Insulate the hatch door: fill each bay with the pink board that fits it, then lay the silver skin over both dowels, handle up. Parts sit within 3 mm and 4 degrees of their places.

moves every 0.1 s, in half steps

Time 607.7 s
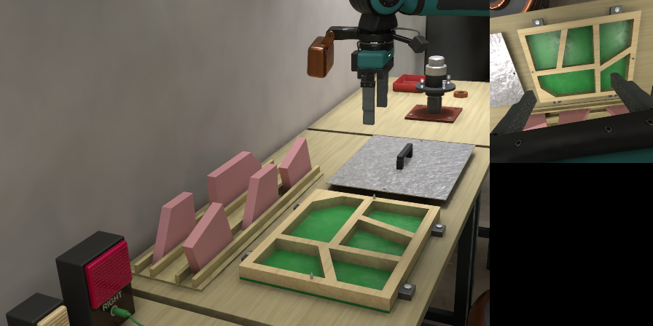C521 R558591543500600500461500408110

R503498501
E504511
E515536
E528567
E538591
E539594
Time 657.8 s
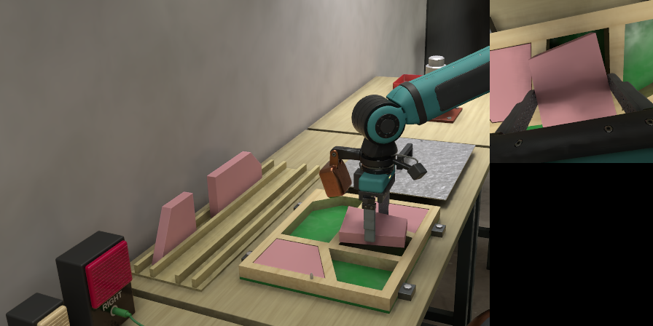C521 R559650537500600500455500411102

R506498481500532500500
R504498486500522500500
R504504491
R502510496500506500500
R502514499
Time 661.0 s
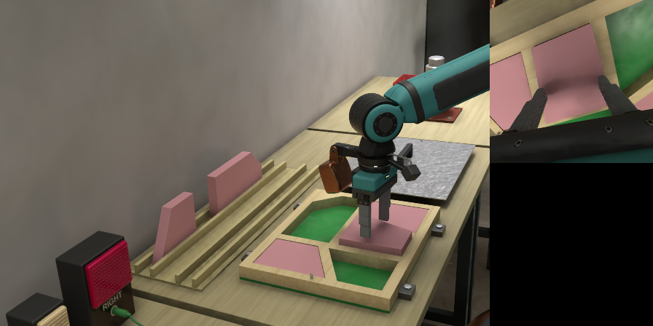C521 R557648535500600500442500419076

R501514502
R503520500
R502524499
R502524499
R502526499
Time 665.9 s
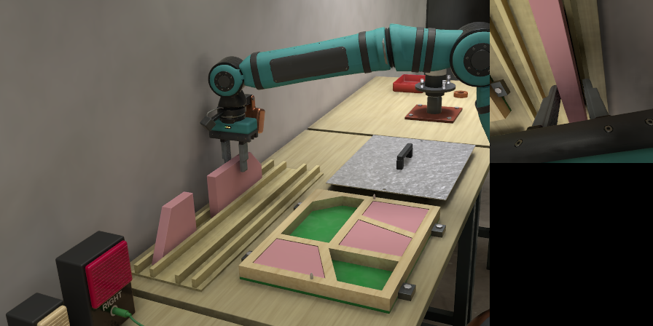C521 R485641607500600500412500547024

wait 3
R503498501500500500495
hold
hold
R503480501
R504460498
R509424495498502496500
R523402483494506492500
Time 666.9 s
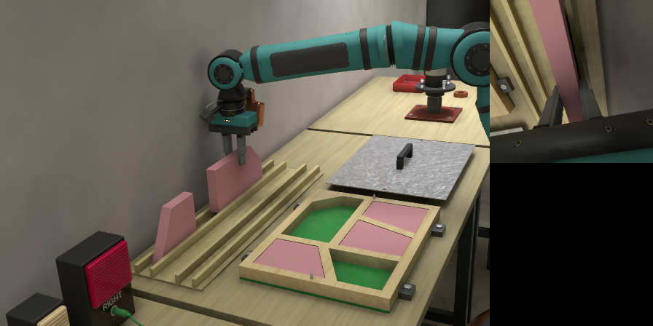C521 R485634607501600500412501547023

R555418459483514477500
R591454433474524464500
R618492413465532451500
R630512402461536447500
R634518398456536445500
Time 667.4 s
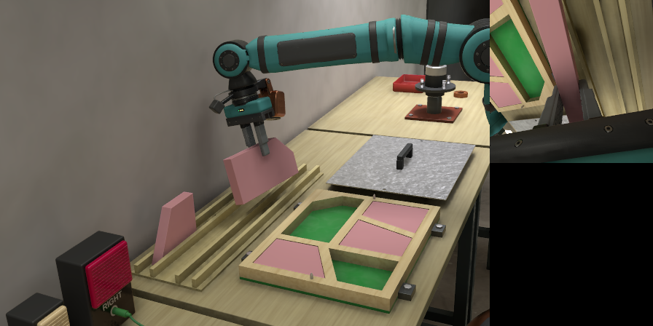C521 R503628593523595480425531559023

R634518395454536445500
R633518394451536447500
R628518395449536449500
R624518398449536455500
R613520408451532461500
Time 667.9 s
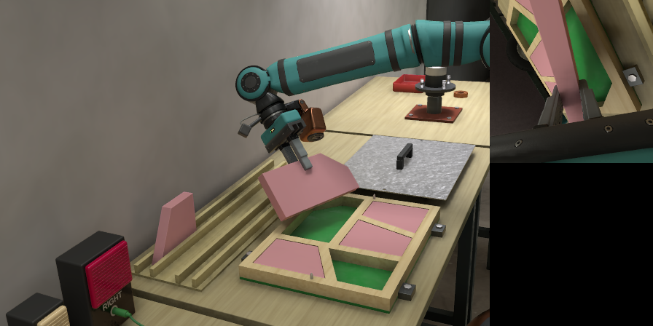C521 R528632573542572445456570557023

R585532430462526471500
R556542455474516481500
R528538478
hold
R507508497498502499500
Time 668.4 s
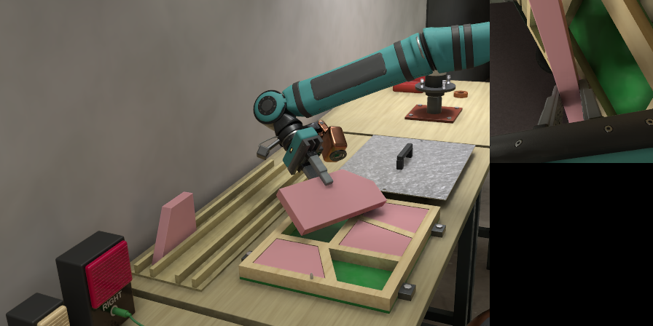C521 R536638566543558431469581549023

hold
R503498499
hold
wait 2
R503506499
R503512499498500499500
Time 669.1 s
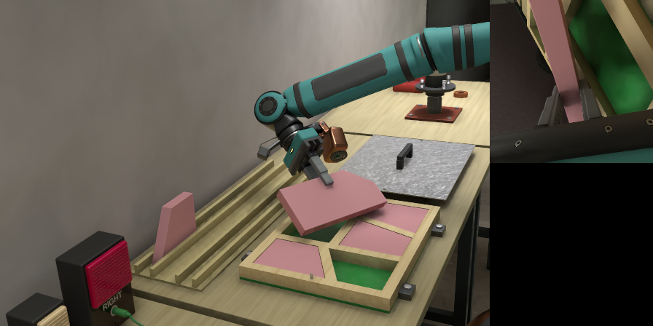C521 R537639566543558431469581549023

R503514499
R502510501498500499540
R502504501500500500540
R502500501500500500540
R503498499500500500540
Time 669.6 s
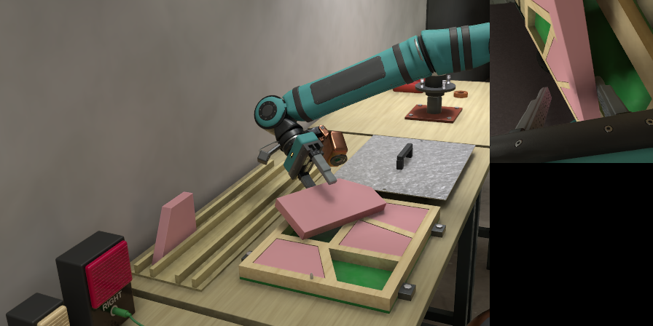C521 R537641566543557430470582549063

R503498499500500500540
R503498499500500500540
R503498499500500500540
R502498501500500500532
hold
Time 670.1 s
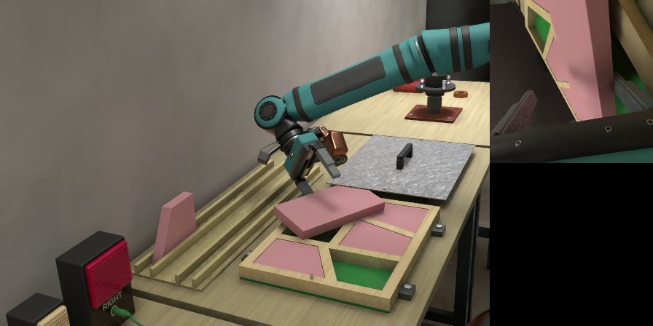C521 R537641566544557430470582549110

hold
hold
R499500506
R495504511
R492508514503498502500
R492510514509498505500
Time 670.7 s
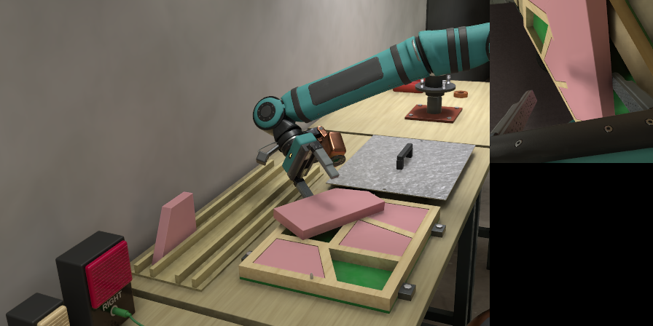C521 R536642567544558431470582549110

R495510508519498512500
R500508504527500517500
R504508498535500524500
R506506494541500528500
R508508491544500528500
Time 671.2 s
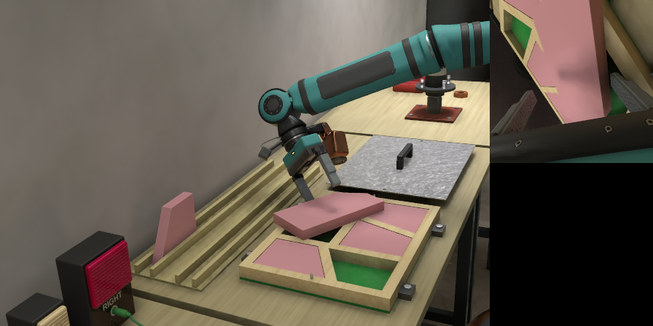C521 R535644568535575444460566563110

R509508489546500529500
R509510489546500529500
R509510489546500529500
R509510489546500529500
R510510485546500529500
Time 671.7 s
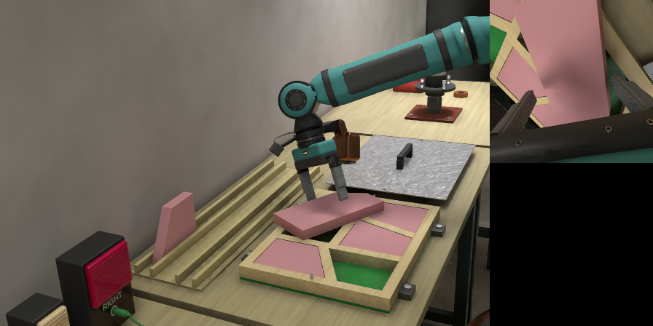C521 R537647565520593470450536579110

R510512485546500529500
R511512483545500531500
R510514488540500527500
R508514491533500523500
R504516498522500514500
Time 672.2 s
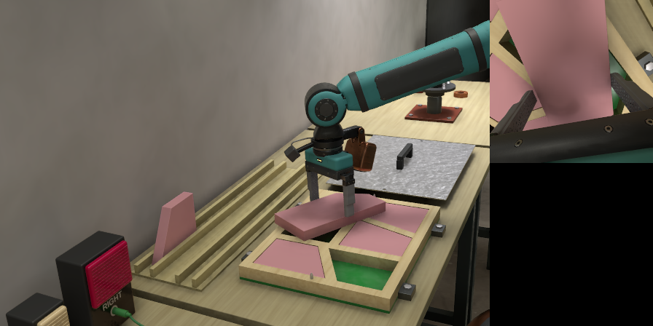C521 R538650563503600496447504584110

R502516501
R500512500505500503500
R502506501
hold
hold
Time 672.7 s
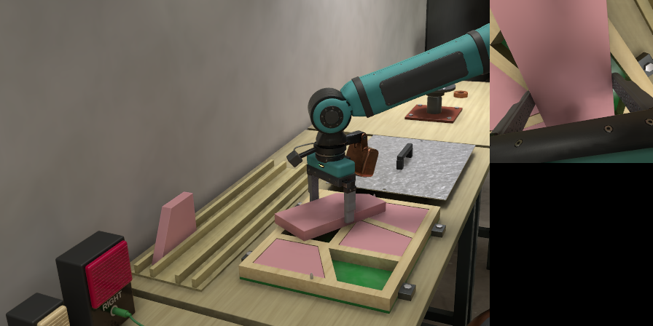C521 R538652563500600500447500585110

R502498501500500500491
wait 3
R503498499500500500492
hold
hold
R502492501500494500500
R499486502500488500500
R497484505500474500500
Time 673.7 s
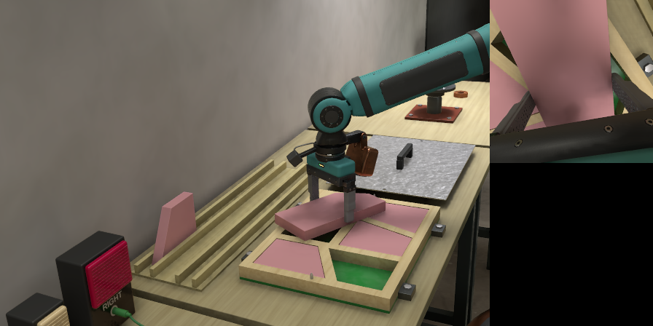C521 R538651563501600500445500583107

R493488507500460500500
R490494510500448500500
R490496510500442500500
R489498509500446500500
R491498508500452500500
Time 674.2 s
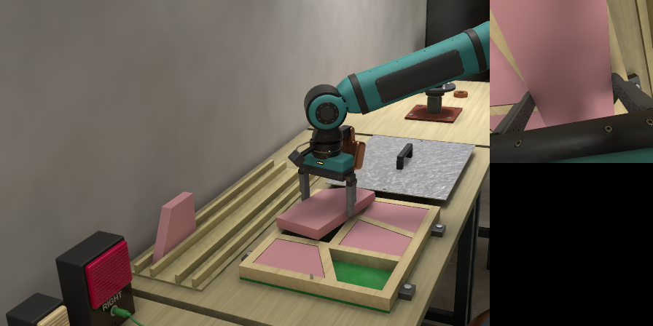C521 R536650564501600500422500562107

R495498507500464500500
R496498505498474501500
R499502503
R501508502
R503514501
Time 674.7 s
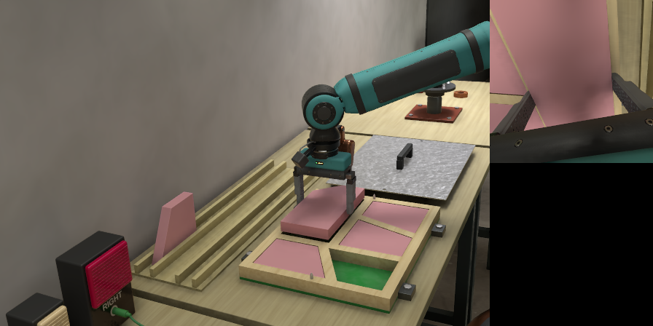C521 R535651565500600500412501547107

R503516501
R502514499
R500512500
R502510499
hold
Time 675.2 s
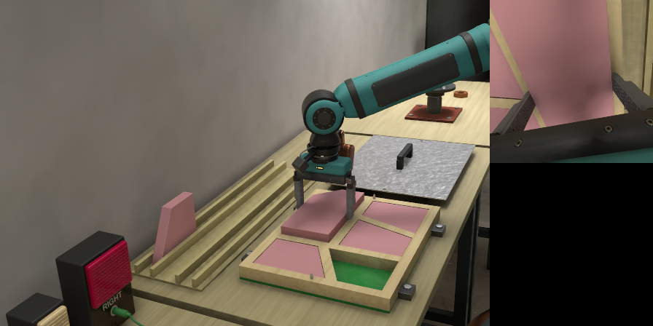C521 R535653565500600499412501547107

hold
R503502501502500499500
hold
hold
R502498499500500500500
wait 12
R502498499500500500510
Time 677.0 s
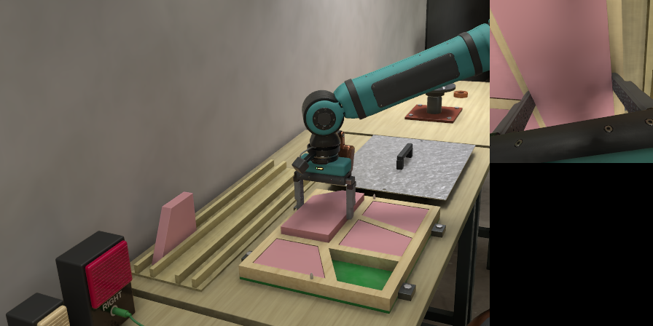C521 R535654565500600499412501547108

hold
R503492501
R503478501502500499500
R504468503
R503464501
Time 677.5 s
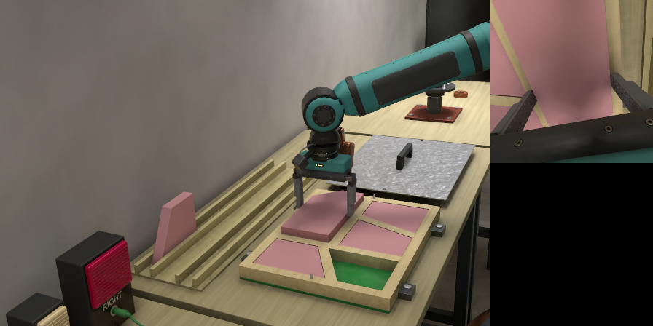C521 R535651565501600500412501547110

R501470497
R498482492
R496490488499500503500
hold
hold
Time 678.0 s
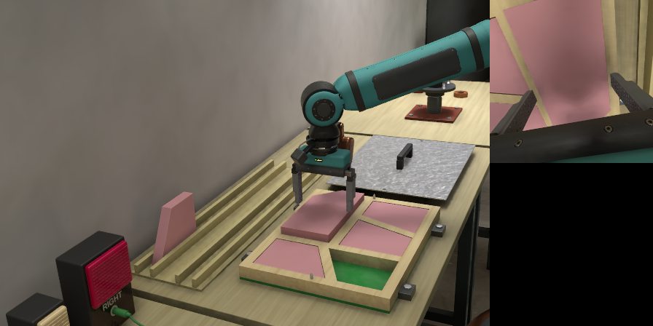C521 R534648564500600500412500547110

R502498499
R503498501500500500466
hold
hold
hold
R500502500
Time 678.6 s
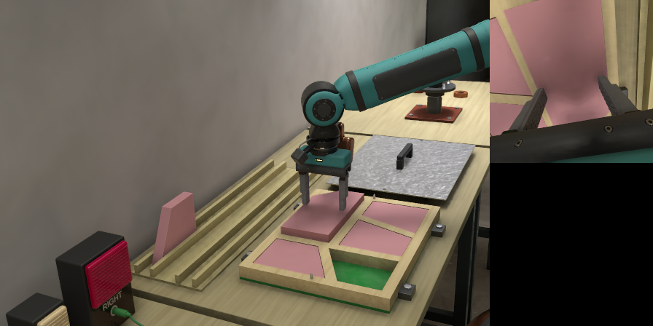C521 R534648564500600500412500547076

R500510500
R500518500
R503524501
R503526501
R503526501
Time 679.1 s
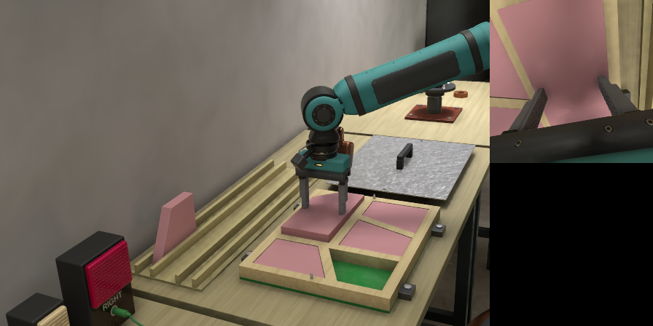C521 R534651564500600500412500547076

R502530499
R503528501
R503526501
R503522501
R503520501
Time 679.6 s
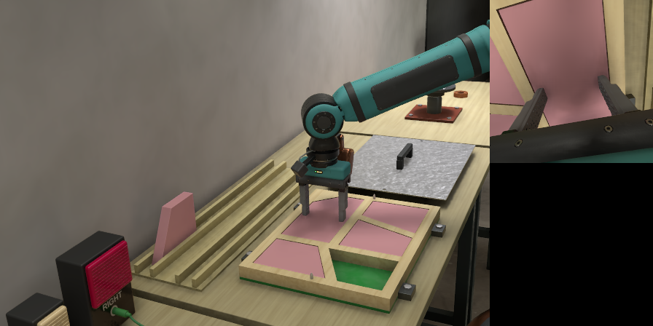C521 R534655564500600500412500547076

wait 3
R502492499
R499464498500496500500
R489444497500480500500
R477432494500464500496
R462442492500446500500
